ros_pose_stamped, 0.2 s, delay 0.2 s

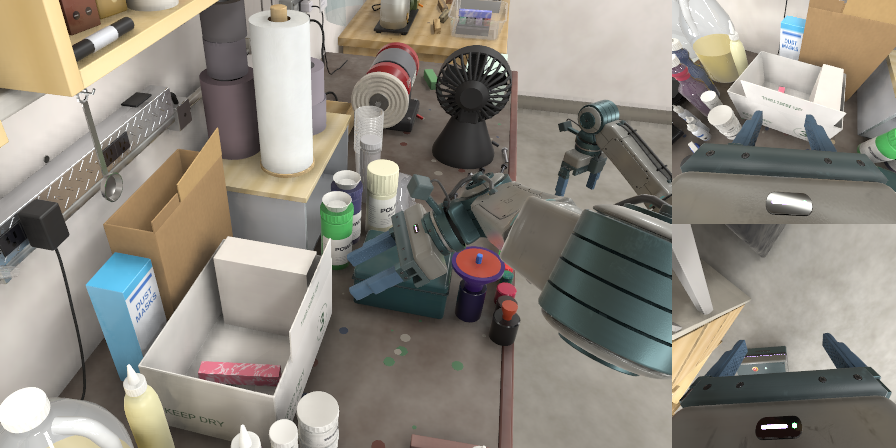R 725 -239 854, 0 0 -100, 0 -100 0, 110. L 493 574 1119, 39 74 -55, 88 -47 -1, 61. Camera 0 899 1656, 69 -40 -61, -50 -86 0
right_pose: {position: {x: 0.7247, y: -0.2393, z: 0.8540}, orientation: {x: 1.000, y: 0.000, z: 0.000, w: 0.001}}
right_gripper: {position: 0.1100}
left_pose: {position: {x: 0.4927, y: 0.5742, z: 1.1188}, orientation: {x: -0.757, y: -0.450, z: -0.406, w: 0.245}}
left_gripper: {position: 0.0606}

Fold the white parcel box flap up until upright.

right_pose: {position: {x: 0.7247, y: -0.2392, z: 0.8541}, orientation: {x: 1.000, y: 0.000, z: 0.000, w: 0.001}}
left_pose: {position: {x: 0.4851, y: 0.5581, z: 1.1872}, orientation: {x: -0.798, y: -0.484, z: -0.305, w: 0.187}}
left_gripper: {position: 0.1100}
